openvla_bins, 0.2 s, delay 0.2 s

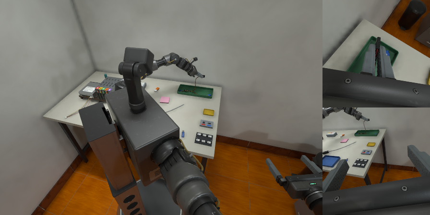R 437 187 593, 0 -50 87, 99 -11 -6, 110. L 329 -256 1395, 83 40 40, 6 65 -76, 6. Base. Camera 910, -6 -75 -66

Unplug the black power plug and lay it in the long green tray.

128 128 128 128 128 128 255 144 152 142 128 124 131 0 128 128 128
